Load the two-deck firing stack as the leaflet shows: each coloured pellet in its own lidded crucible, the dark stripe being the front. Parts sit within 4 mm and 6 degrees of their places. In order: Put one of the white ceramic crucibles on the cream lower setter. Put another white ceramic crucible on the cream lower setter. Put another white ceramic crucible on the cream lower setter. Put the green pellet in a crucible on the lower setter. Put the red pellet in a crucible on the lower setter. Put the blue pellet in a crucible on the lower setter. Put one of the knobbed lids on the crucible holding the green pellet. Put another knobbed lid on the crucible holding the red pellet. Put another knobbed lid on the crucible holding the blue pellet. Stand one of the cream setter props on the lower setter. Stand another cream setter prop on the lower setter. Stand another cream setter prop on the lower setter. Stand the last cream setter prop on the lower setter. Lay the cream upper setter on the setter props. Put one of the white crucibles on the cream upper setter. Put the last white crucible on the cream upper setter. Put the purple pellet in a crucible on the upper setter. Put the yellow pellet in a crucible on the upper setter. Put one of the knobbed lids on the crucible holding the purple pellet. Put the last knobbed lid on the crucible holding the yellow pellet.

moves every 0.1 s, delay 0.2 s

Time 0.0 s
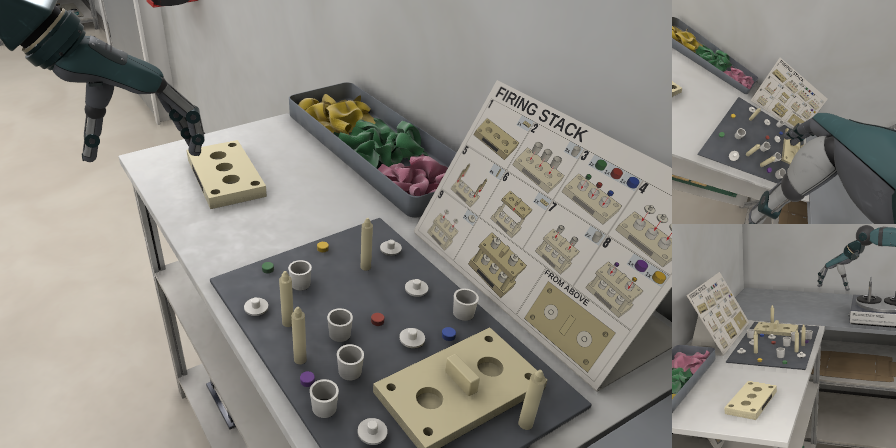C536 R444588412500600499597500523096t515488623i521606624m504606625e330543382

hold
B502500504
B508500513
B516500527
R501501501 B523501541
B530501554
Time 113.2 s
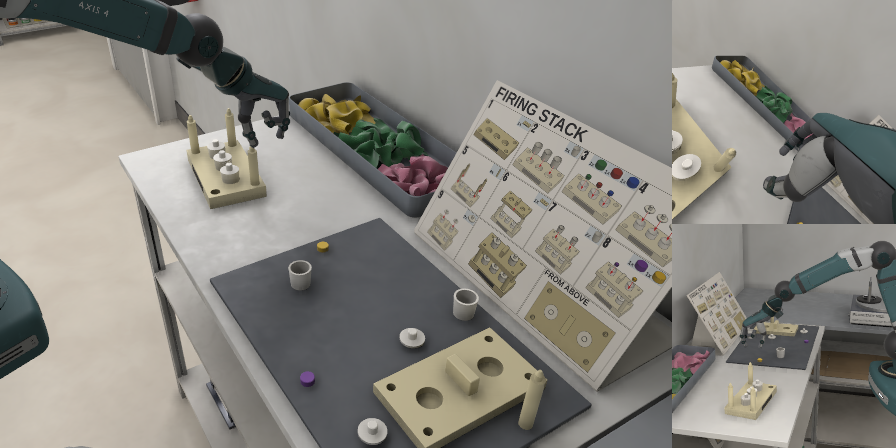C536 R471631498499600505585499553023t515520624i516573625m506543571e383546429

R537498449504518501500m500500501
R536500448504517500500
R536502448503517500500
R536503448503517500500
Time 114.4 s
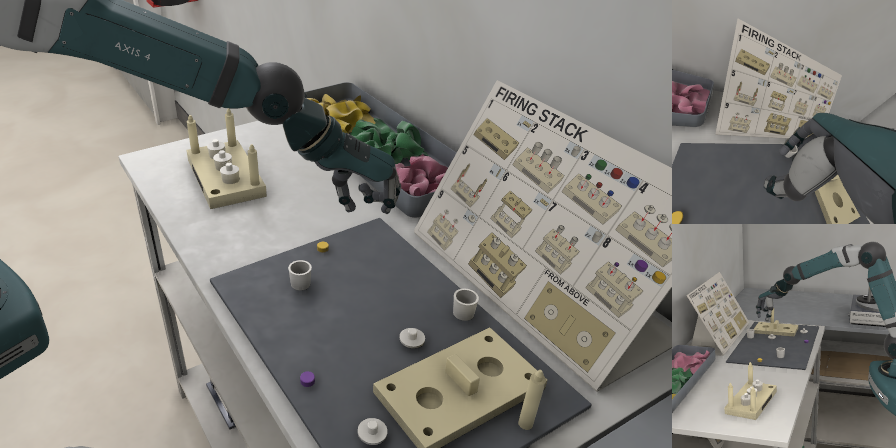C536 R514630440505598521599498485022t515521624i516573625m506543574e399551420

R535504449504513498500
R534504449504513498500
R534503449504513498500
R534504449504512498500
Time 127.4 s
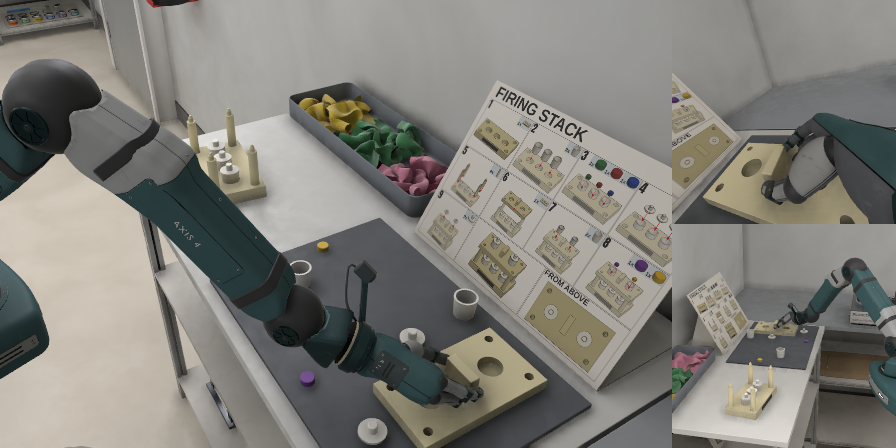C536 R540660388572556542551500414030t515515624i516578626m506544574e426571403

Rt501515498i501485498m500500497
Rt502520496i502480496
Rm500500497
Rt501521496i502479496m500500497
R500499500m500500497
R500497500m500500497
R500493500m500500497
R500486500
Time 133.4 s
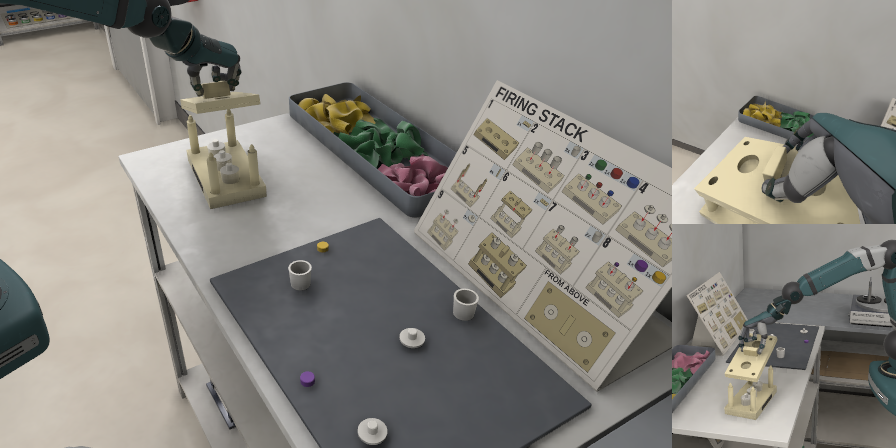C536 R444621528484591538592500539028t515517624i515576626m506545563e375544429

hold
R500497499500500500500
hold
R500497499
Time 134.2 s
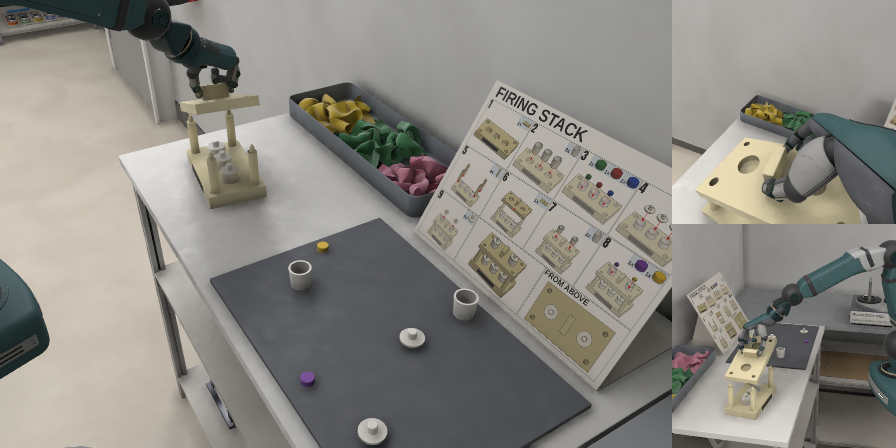C536 R443622529484591538592500539028t515517624i515576626m506545563e375545429

R497505508
R498508505
R499510501501500500500
R500511498
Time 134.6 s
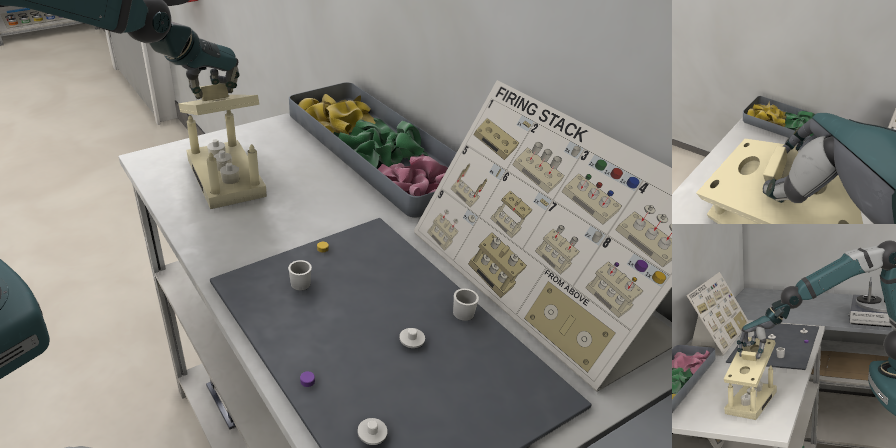C536 R442623531483590539592500539028t514517624i515576626m506545563e376545431

R501511496500500500500
R502510494499500500500
R502510493
R502510493499500499500
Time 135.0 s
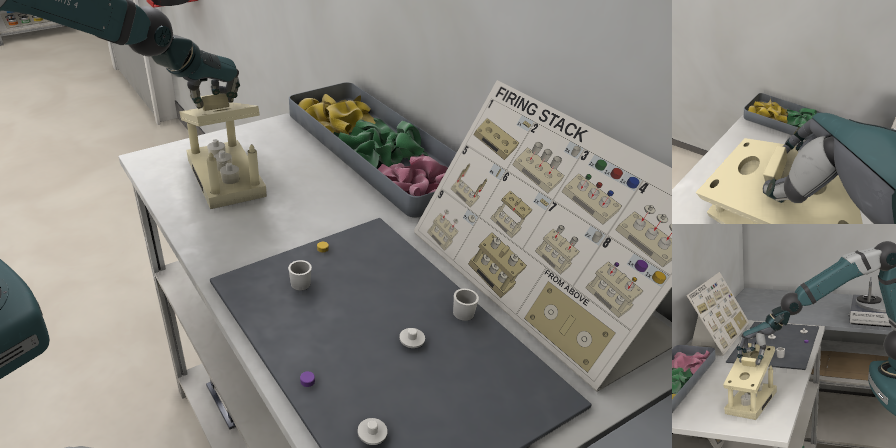C536 R442629531483590540592500539028t514517624i515576626m506545563e377545433

R502509494
R502508495498500500500
R501508495
R501507496
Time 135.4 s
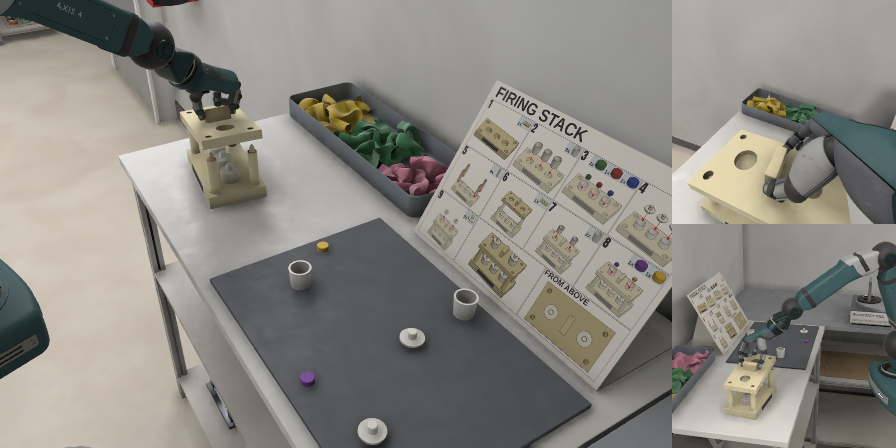C536 R443634529484591539592500539028t514517624i515576626m506545563e378546434

R501504497
hold
hold
hold
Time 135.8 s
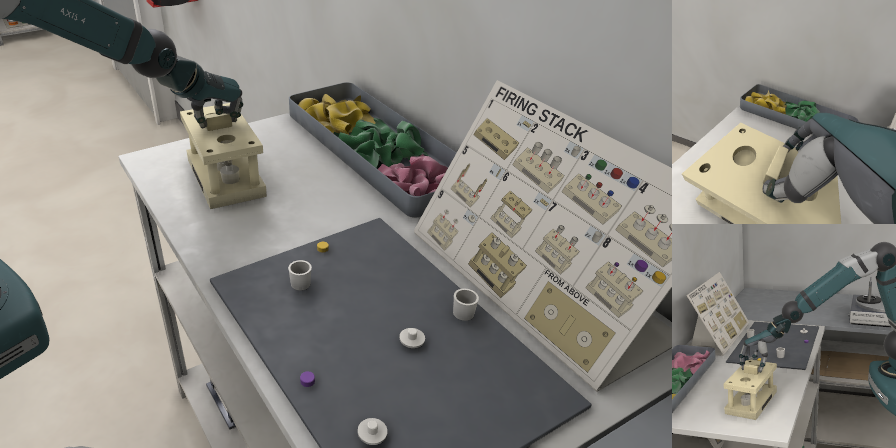C536 R443637528484591538592500538029t514517624i515576626m506545563e379546434

R500502500t501511498i501490498
R500501500t499500500i500499500
Rt500498500i500502500
Rt500496500i500504500
Rt500492500i500508500m500499503
R500498500t501493500i500508500m500500506
R500487499t501496500i500505500m500500506
R502476496500500499500t501500500i500501500m500500506
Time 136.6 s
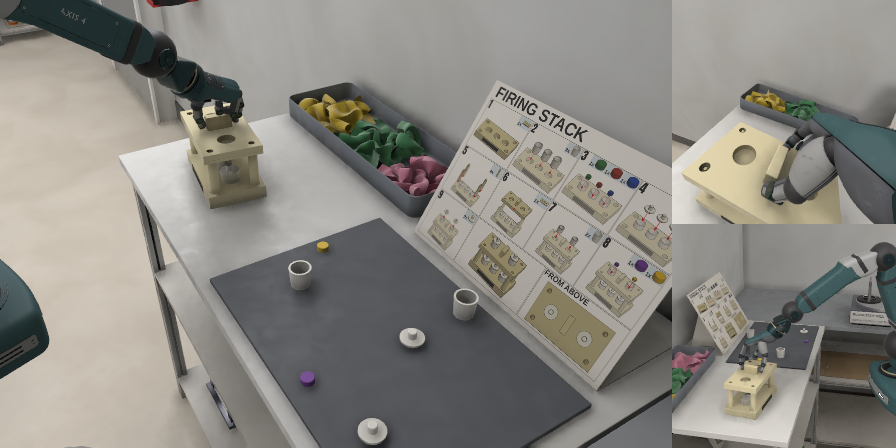C536 R443637528484591538592500539035t514512624i515580626m506544563e379546434

R508469484498501498500m500499505
R514471472496501497500i500499500m500499505
R519484462495502497500
R522499456494503497500
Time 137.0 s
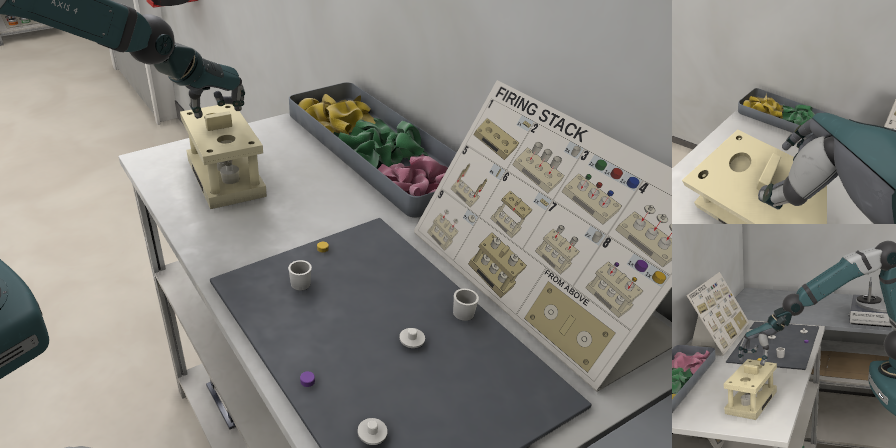C536 R445628524486592536593500538040t515509624i515585626m506544572e375544428

R523510454494503497500
R524514453494503496500
R524516453494503497500
R524517453493504497500
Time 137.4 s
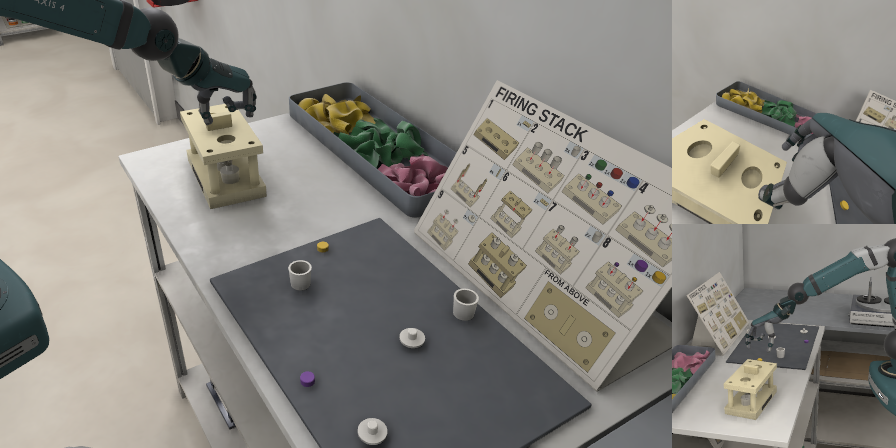C536 R454628506491595530594498534040t515509624i515585626m506543574e372543423

R525517453493504498500
R525517452493504498500
R524517452493504498500
R524516452493504498500
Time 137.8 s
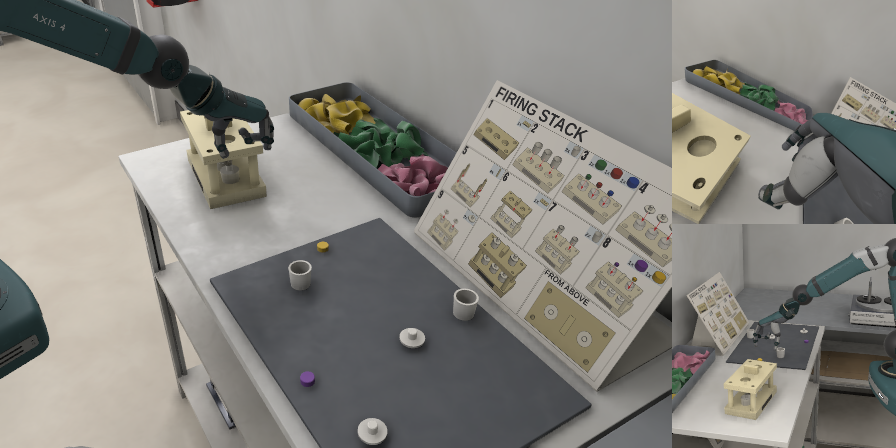C536 R462634490496597523595497530039t515509624i515585626m506543574e373543422

R525516452493504498500
R525517452493504499500
R525517451493504499500
R524516452493503499500
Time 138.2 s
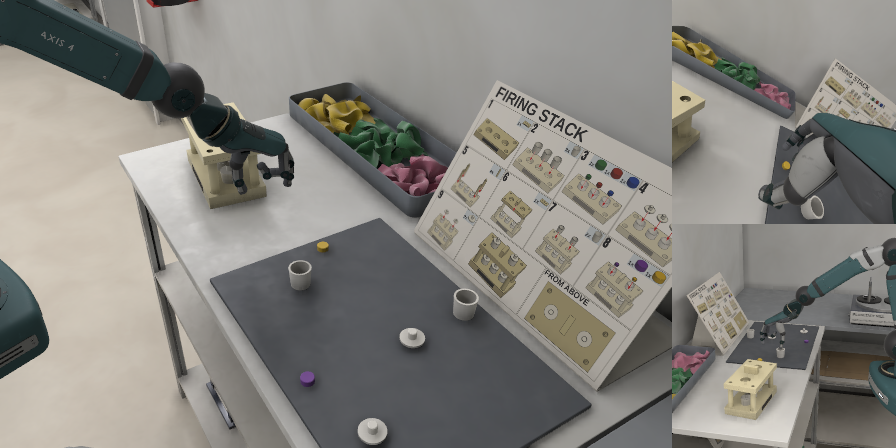C536 R472640471499599514597498525039t515509624i515585626m506543574e377544421

R524518453493503500500
R522520456494503500500
R516521468496502500500
R508520481
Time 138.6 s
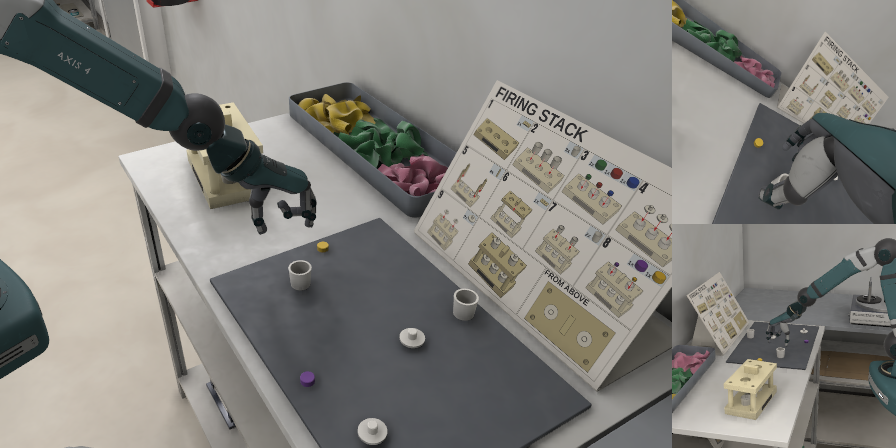C536 R481647452500600504598499521039t515509624i515585626m506543574e384545421

R503513491499500499500
hold
R501501498500500500500
hold
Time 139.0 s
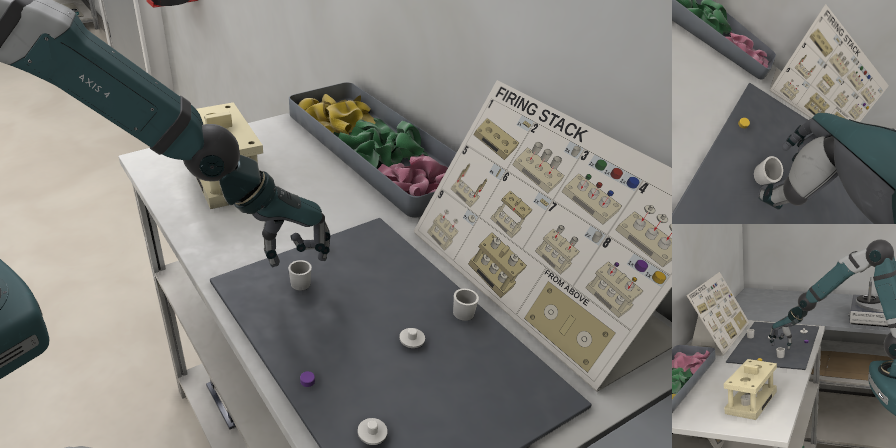C536 R486655443500600500598500519039t515509624i515585626m506543574e390547421

hold
hold
hold
hold
hold
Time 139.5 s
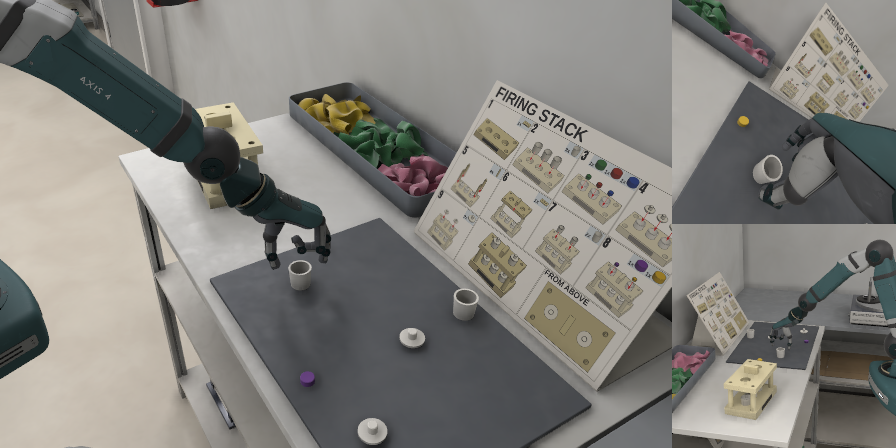C536 R486655443500600500598500519039t515509624i515585626m506543574e391547421

hold
R500506500t500504500i500496500
R500512500
R500513500t500504500i500496500
R500510500t500504500i500495500
R500505500i500495500
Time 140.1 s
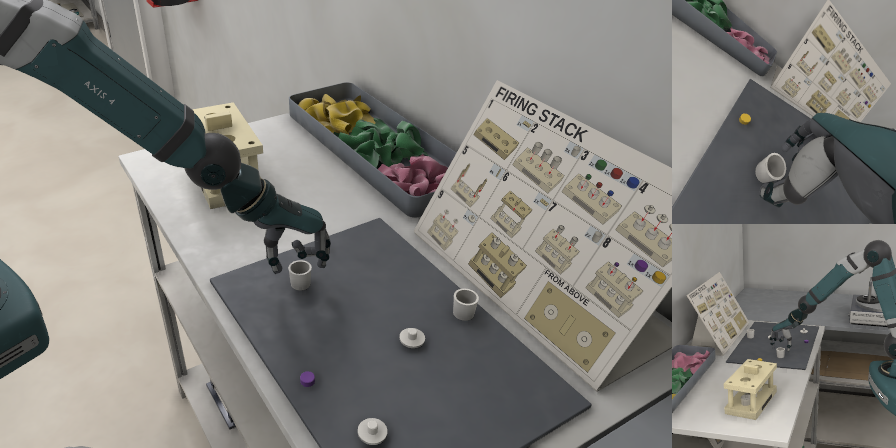C536 R486658443500600500598500519035t515512624i515581626m506543574e392548421

Rt500503500i500495500
Rt500504500i500494500
Rt500504500i500494500
Rt500504500i500494500
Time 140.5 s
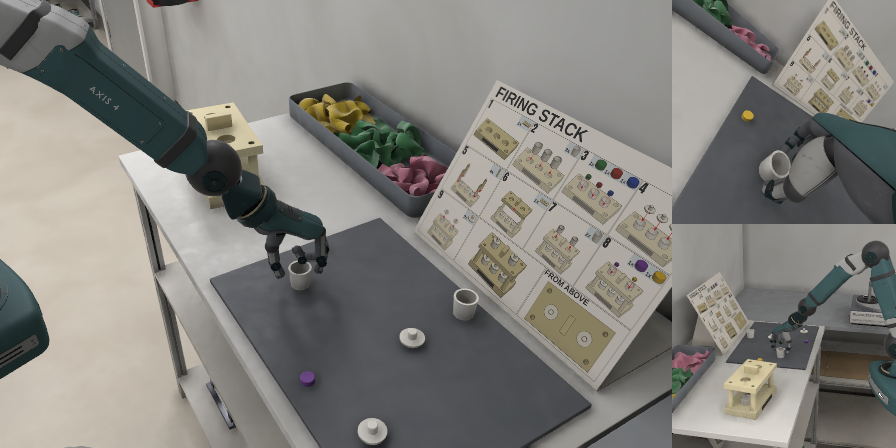C536 R486660443500600500598500519029t515516624i515576626m506543574e394548421

Rt500504500i500494500
Rt500504500i500494500
Rt500504500i500499500
Rt500501500i500497500
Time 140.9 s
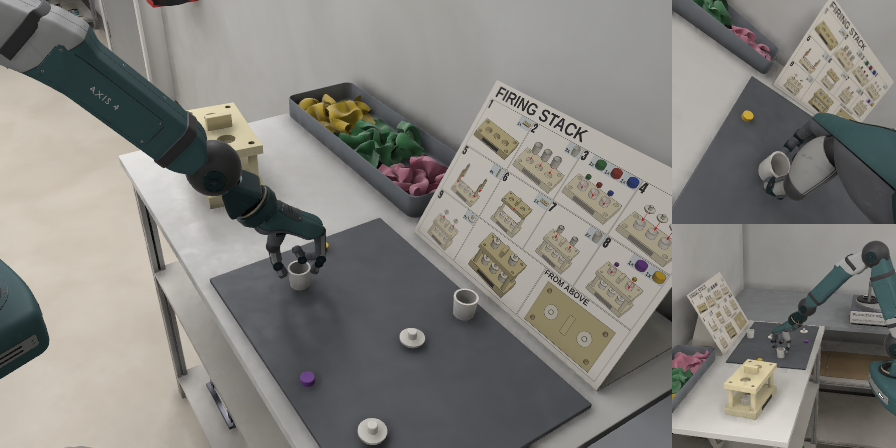C536 R486660443500600500598500519021t515520624i515569626m507543574e394548421

R500498501t500504499i501494498m500500499
R497489507500498500500t500508498i501489497m500500497
R493479514500496500500t500510498i501489497
R486474528500493500500m500500497
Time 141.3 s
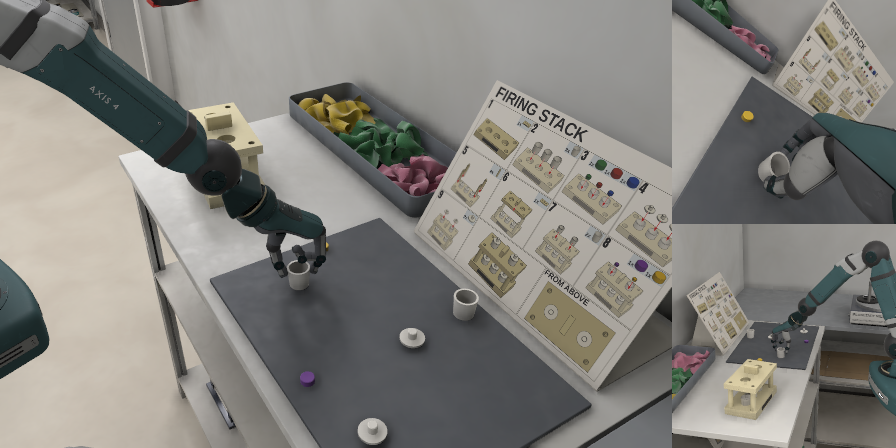C536 R486660443500600500598500519020t515521625i515567626m507543574e394548421

R480475541500490500500t501510498m500500497
R477477548500488500500m500500497
R476478550500487500500m500500497
R476479551500487500500
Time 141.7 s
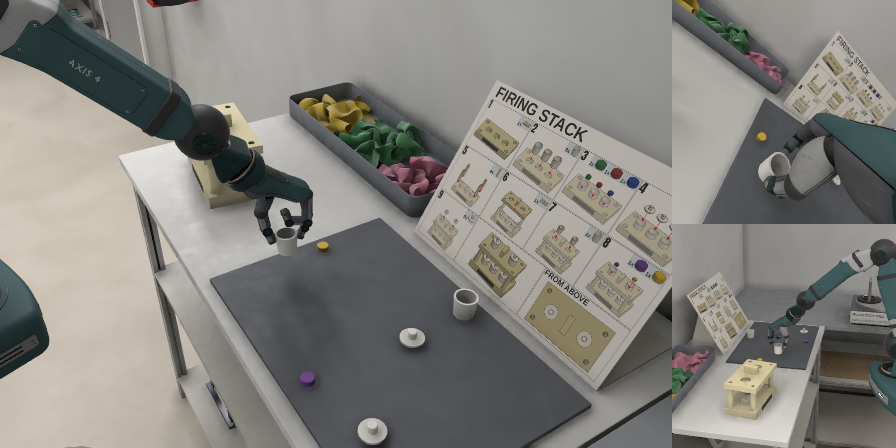C536 R478648458500600500595500532019t515521624i515567625m507543569e384545422

R475479552500487501500m500500497
R474479552501488501500
R474478552501488500500
R474479552501487500500m500500497
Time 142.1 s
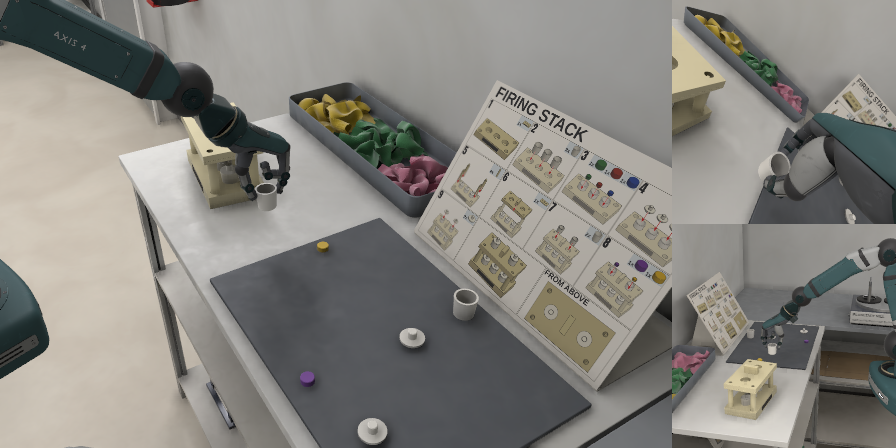C536 R470641475500600499588500547019t515521624i515567625m507543567e379544423

R475479553500487501500
R474479553500488501500
R474479552501488501500m500501499
R473480552501488500500
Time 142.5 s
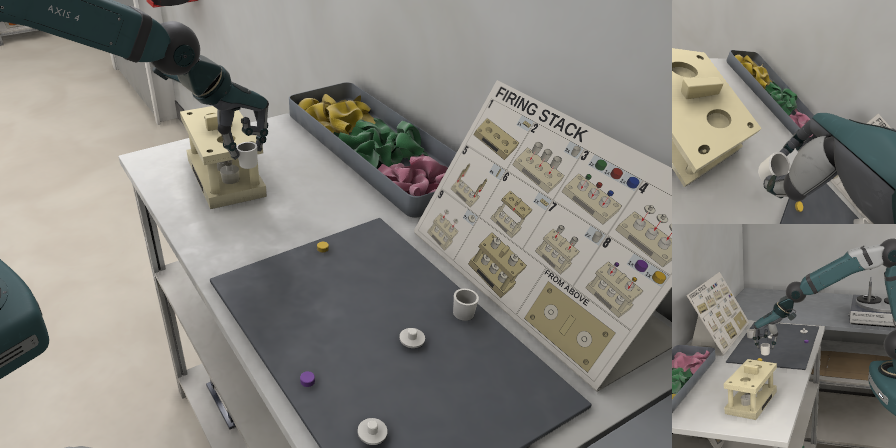C536 R459631498500600499577500564019t515521624i515567625m507543563e376544425

R473481553501488500500
R473484554500489501500
R473487554500489501500
R472495554501489500500
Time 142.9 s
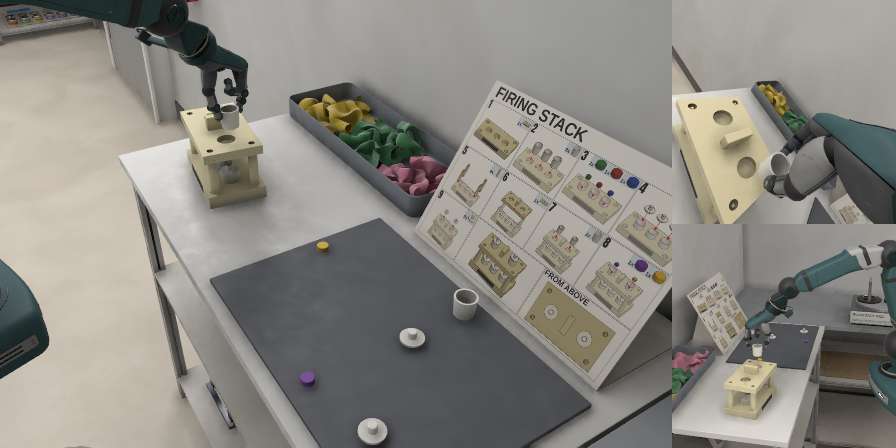C536 R451624516501600500567500574019t515521624i515567625m507544563e376545429

R473503551501490500500
R479515539501493500500
R486524526501496500500
R492521513501498500500
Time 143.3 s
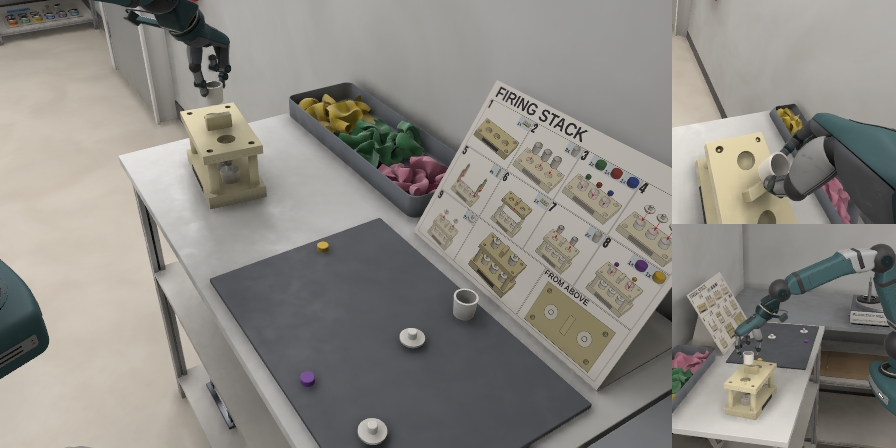C536 R441622536500600499555500583019t516521624i515567625m507544563e379547438

R496512505
R498505501500500500500
hold
R500500501
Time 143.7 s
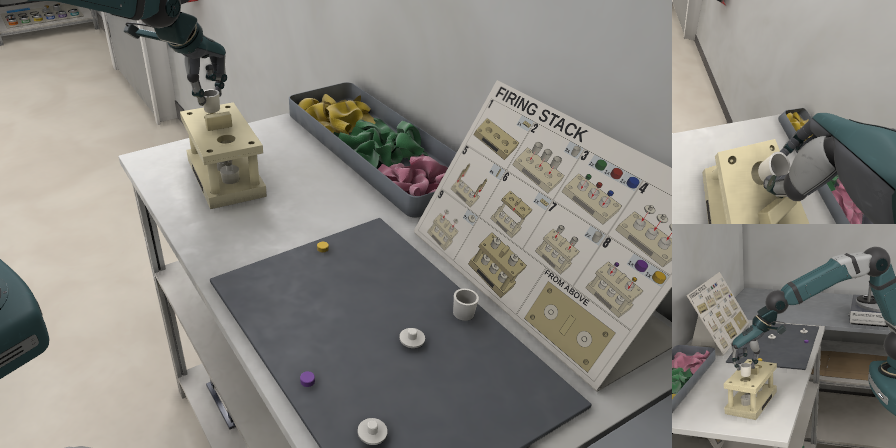C536 R438630541500600500553500585019t516521624i515567625m507544563e381549443

hold
R500501500
R500507500
R500513501
R500515501
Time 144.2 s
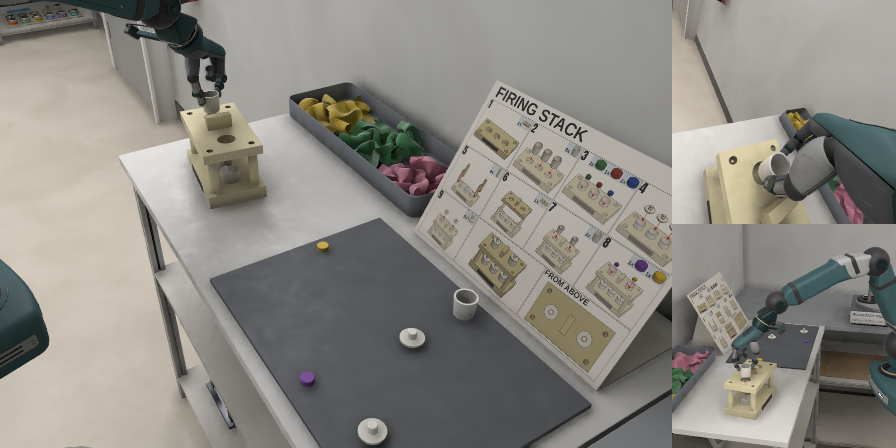C536 R438630541500600500553500585019t516521624i515567625m507544563e381549444

R500514501
R500508500t500509499m500501500
hold
hold
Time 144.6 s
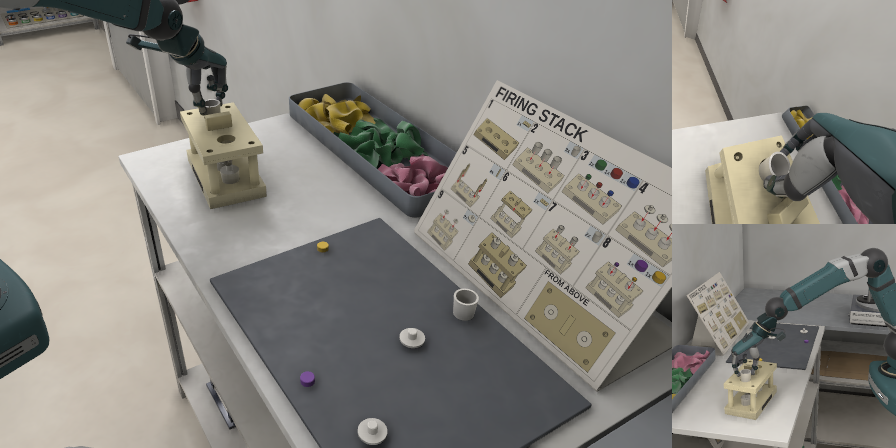C536 R438636541500600500553500585019t516521624i515567625m507544563e382550445

R500500500t499507499i501493499
R500501500t500503500i501498500
R500501500t500499500i500501500
R501499500t501497500i500503500
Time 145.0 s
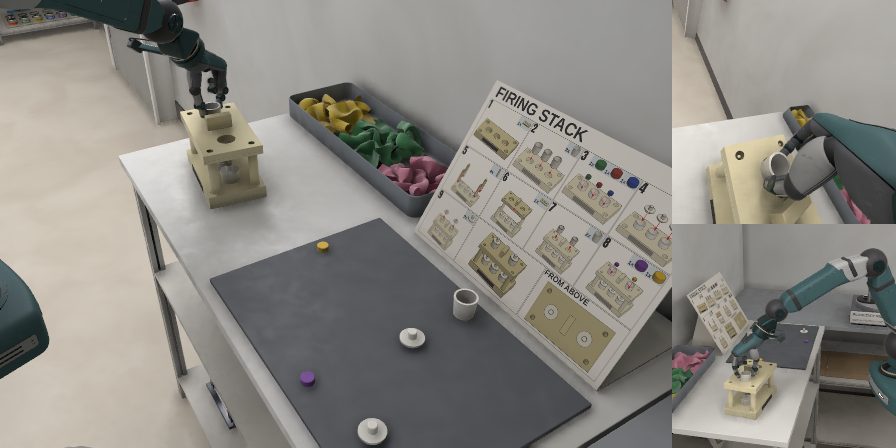C536 R438636541500600500553500585020t515521624i515567625m507545563e383550445

R502488499t501495500i500505500
R505475495500501500500t500487499i500516499m500499505
R514467484500504500500t500490500i500513500m500498507
R524469474500507500500t499495500i500509500m500498507
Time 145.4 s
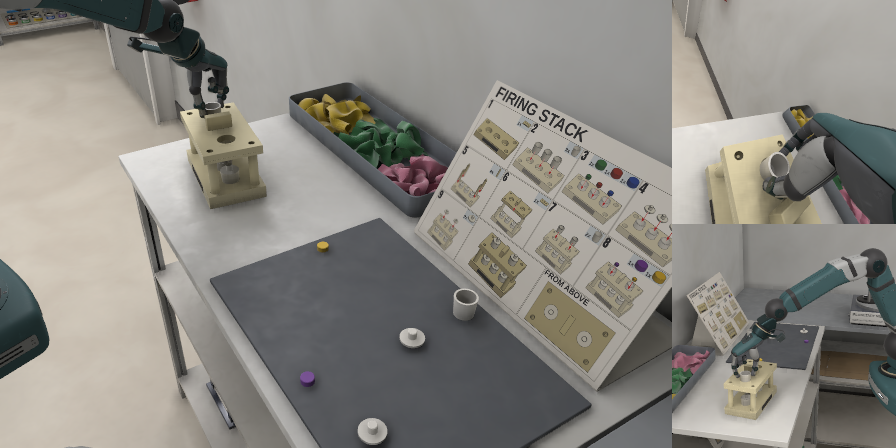C536 R438635541500600500553500585024t516518625i515570626m507545563e382550445

R533478466500509500500m499500506
R538488461500511500500t500502500m499500505
R540497459500511500500
R540501459500511500500m500500502
